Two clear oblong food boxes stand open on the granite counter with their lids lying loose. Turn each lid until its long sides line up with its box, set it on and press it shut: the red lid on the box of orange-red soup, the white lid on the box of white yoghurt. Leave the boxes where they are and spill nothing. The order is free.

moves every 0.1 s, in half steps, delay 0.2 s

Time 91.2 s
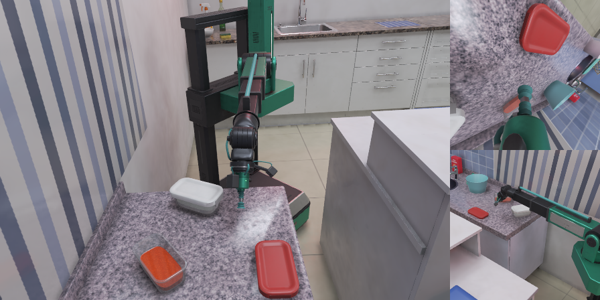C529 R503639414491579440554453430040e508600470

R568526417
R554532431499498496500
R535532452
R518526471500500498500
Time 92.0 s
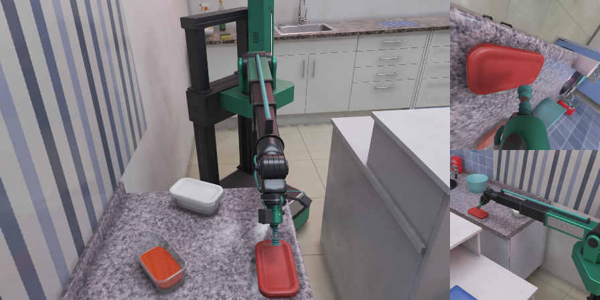C529 R521648391497579439553450432040e523608445

hold
R499506496508500499460
R499512494518500497500
R500518490526500498500
R500520490532500499500
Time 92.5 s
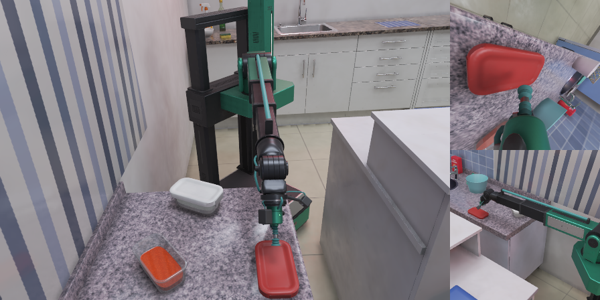C529 R521649391497580441553451431040e523608444

R501522492534498499500
R499522492536498499500
R499522494536500499500
R501522494534500499500
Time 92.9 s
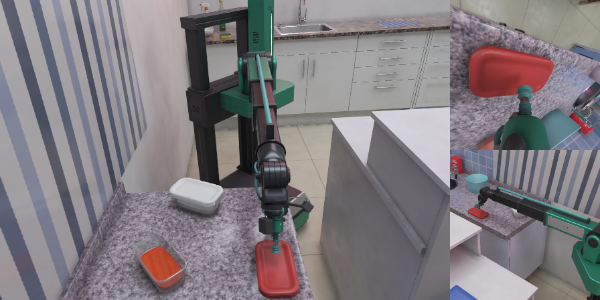C529 R521653389498591458553466422000e523607434

R501522496534500497500
R501520496534500497500
R500518498530500497500
R500516498524500500500
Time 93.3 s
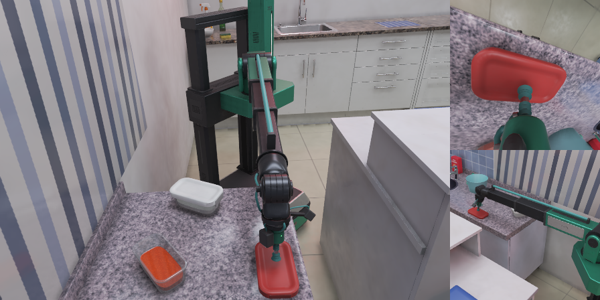C529 R521657388500598482553485416000e522608421

R500516500516500500500
R500516500
R500512502
R500508500
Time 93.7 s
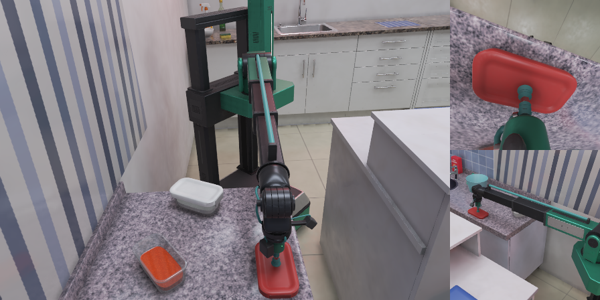C529 R521661387500600499553499415000e522611412

hold
hold
R498488498500498500500
R494468499500496500500
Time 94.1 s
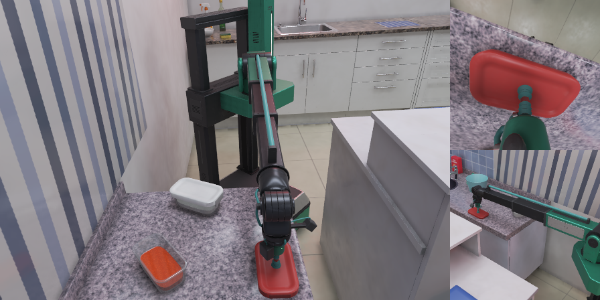C529 R521662387501600500553500415000e521612412

R478444501500490500500
R460428502500482500500
R431424500500476500500
R409430502500472500500
